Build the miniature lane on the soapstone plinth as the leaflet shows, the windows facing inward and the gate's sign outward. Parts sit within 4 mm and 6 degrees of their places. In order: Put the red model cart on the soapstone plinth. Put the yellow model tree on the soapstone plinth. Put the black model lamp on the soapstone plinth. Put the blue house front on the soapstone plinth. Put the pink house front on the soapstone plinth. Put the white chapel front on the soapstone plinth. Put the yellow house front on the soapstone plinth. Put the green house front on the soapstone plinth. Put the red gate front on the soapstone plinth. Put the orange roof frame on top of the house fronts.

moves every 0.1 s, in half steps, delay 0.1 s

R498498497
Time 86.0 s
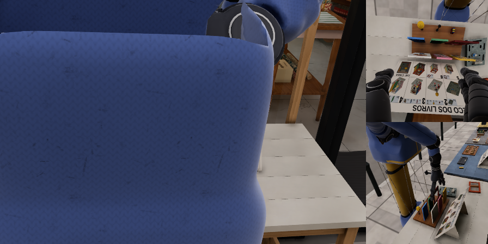C529 R542662587500600500402500482152t500408677i515590678m485590678e612502546

B500503500
B499509501
B498518501
B496528502
R492494496 B495537503
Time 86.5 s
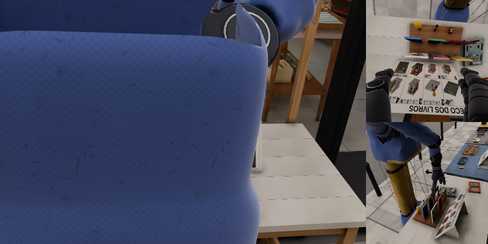C529 R537662586499600500402499482152t500408677i515590678m485590678e608502546

B495544503
B494553503
B493558504
B492564505
B492568505
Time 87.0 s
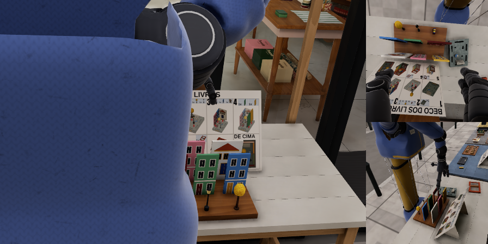C529 R509662579499600500402499481152t500408677i515590678m485590678e583502540

B492569505
B491572505
B491572505
B492568505
B492566505
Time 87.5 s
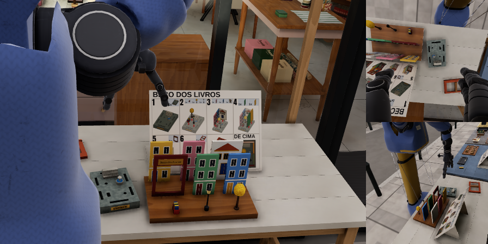C529 R470662568500600500402500479152t500408677i515590678m485590678e546502531

B492562504
B493556504
B494550504
B495542503
B496534502
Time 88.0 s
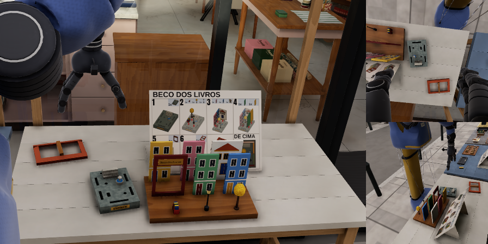C529 R440662559500600500403500477152t500408677i515590678m485590678e515502523

B497525502
B498516501
hold
hold
hold
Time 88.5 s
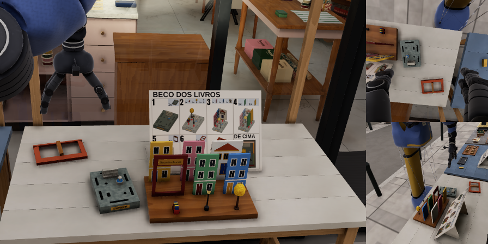C529 R430662557500600500403500477152t500408677i515590678m485590678e503502519

hold
hold
hold
hold
hold
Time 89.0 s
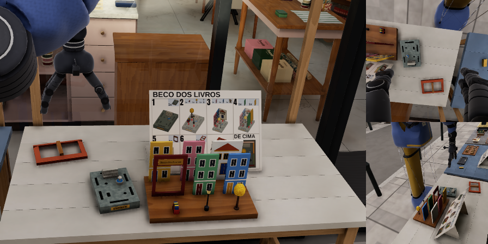C529 R430662557500600500403500477152t500408677i515590678m485590678e503502519

hold
hold
R498506497e503514500
R498520497e503528500
R498534497e503542500
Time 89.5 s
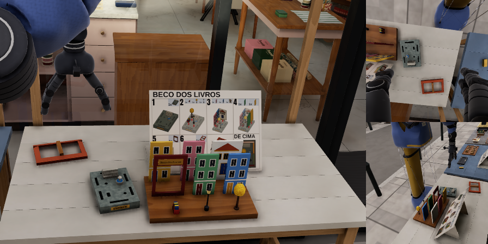C529 R431663557500600500403500477152t500408677i515590678m485590678e503503519

R498544497e502552503
R498550497e502556506
R499548498e504554505
R499542498e504550502
R498538497e504546499
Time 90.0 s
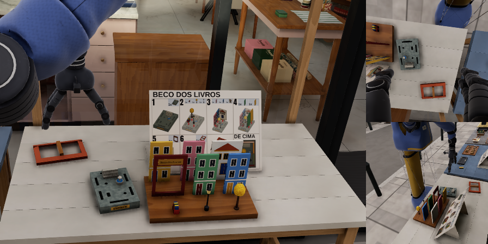C529 R431676557500600500403500477152t500408677i515590678m485590678e503514520

R498538497e504548499
R498540497e504550499
R498542497e504550499
R498542497e504550499
R499534498e505546496
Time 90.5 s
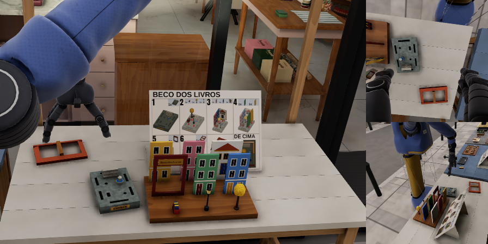C529 R430688556500600500403500477152t500408677i515590678m485590678e503526520

R499520498e507534493
hold
hold
hold
hold
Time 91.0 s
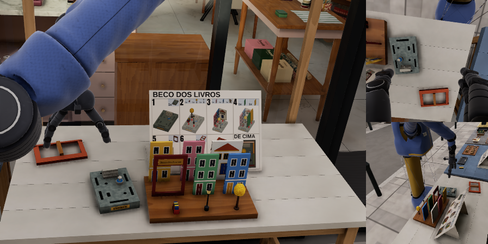C529 R430691557500600500403500477152t500408677i515590678m485590678e503532519

hold
R503486493t500506500i500494500m500494500
R512478486t500512500i500488500m500488500
R532490472t500511500i500489500m500489500
R553510457500502500500t500510499i500490499m500490499
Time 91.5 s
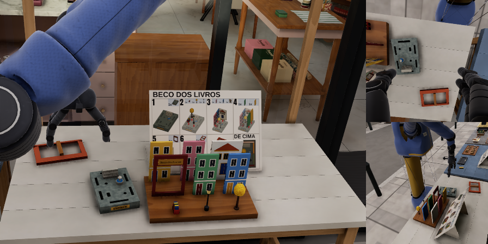C529 R433689555500600500403500477142t500417677i515581679m485581679e505531517

R574528442t500507499i500489499m500489499
R586534435t500506500i500489500m500489500
R598538434499502498500t500506500i500488500m500488500
R604540439t500507500i500487500m500487500
R604540449500502497500t500508500i500488500m500488500
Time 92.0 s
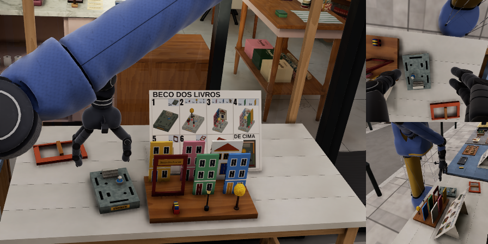C529 R455698540499600500402499479114t500428677i515565678m485565678e525540502

R601536462500502497500t500508500i500488500m500488500
R600534474500502497500t500508500i500488500m500488500e562542423
R605536485500504497500t500509500i500488500m500488500e542520435
R611536493t500509500i500488500m500488500e531510443
R616536503t500510500i500488500m500488500e524508451
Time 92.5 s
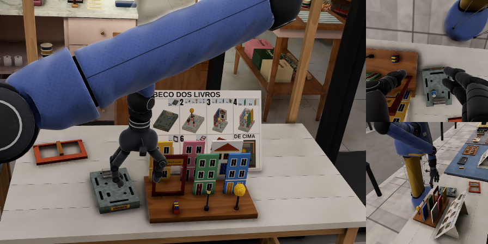C529 R483708533499600500402499481084t500440677i515547678m485547678e545552480

R611536506500502497500t500510500i500488500m500488500e517510465
R599534510t500511500i500489500m500489500e512510479
R579534510500502497500t500512500i500495500m500495500e510516490
R560536508t500512500i500496500m500496500e510526497
R535534504t500512500e511530502
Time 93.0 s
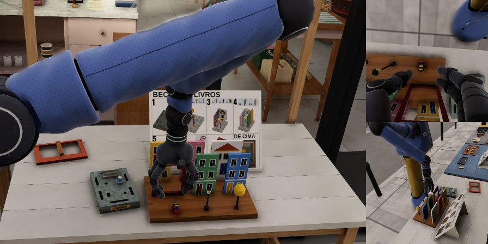C529 R508719536499600500402499482053t500457677i515532678m485532678e550554471

R514528499t500502500i500497500m500497500
R502516499t500510498i500491498m500491498
R498506497t500501500i500499500m500499500
Rt500510498i500495499m500495499
Rt500501501i500504501m500504501
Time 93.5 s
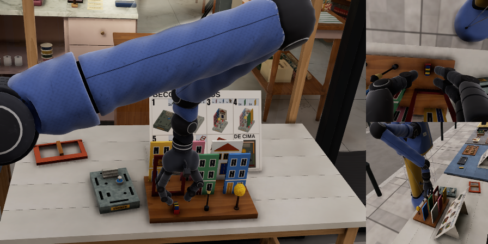C529 R512725536500600500402500482037t500467676i515527677m485527677e551559472

R499496498
hold
Rt500499500
Ri500501500m500501500
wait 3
R498494497
R496494495
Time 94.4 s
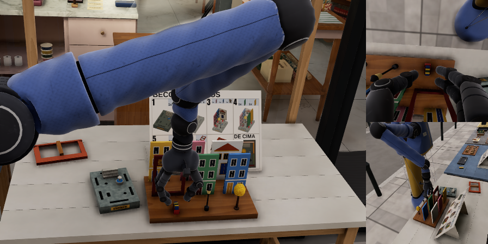C529 R512724536500600500402500482039t500468676i515530678m485530678e551559472

hold
hold
R498508497t500501500i500498500m500498500
R496522495t500505500i500495500m500495500
R496532495
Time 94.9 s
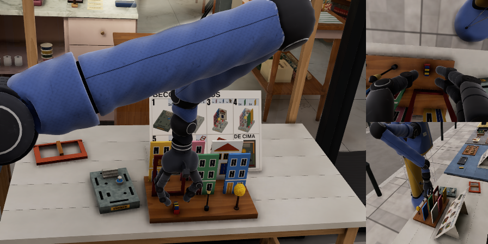C529 R511726536500600500402500482038t500469676i515529678m485529678e551559472

R498532497t500505500i500495500m500495500
R499526498t500505500i500495500m500495500
R499518498t500505500i500495500m500495500
Rt500505500i500495500m500495500
Rt500505500i500495500m500495500
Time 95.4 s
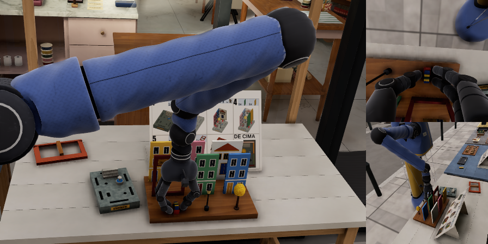C529 R511733536500600500402500482022t500477676i515522678m485522678e554568472

Rt500505500i500495500m500495500
Rt500505500i500495500m500495500
Rt500501500i500499500m500499500
Rt500504498i500497499m500497499
Rt500509496i500494497m500494497
